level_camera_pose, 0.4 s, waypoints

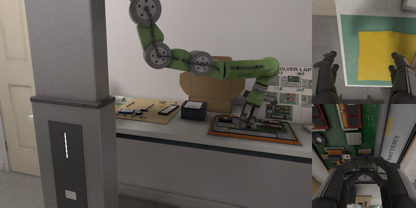R 409 375 1096, -25 96 10, -30 2 -95, 6, tips 17 -6 146, 18 15 145, -18 6 145, -18 -5 146. L -481 286 1495, 1 100 0, 96 -1 -29, 126, tips 18 74 147, 18 -74 147, -18 -74 147, -18 74 147. Base. Camera 1220, 0 26 96, 100 -1 0
R602594524475596510470502405006t500500500i500500500m500500500r500500500 L380572624501600500596499471126t500500500i500500500m500500500r500500500 B500500500

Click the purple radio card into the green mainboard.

R602596524472595510471502404000t501508497i500484495m500489495r500511495 L381571624500600500596500471126
